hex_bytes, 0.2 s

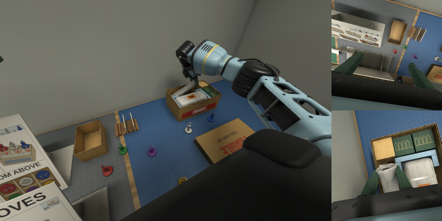R 178 368 602, 41 90 18, 41 0 -91, 41. L -379 77 190, 0 100 0, 90 0 44, 110. Base. Head -26 46. Camera 504, 0 72 70, 100 0 0

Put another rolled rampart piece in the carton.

7DF805843800800800B7F800800800800800800000800800800800800
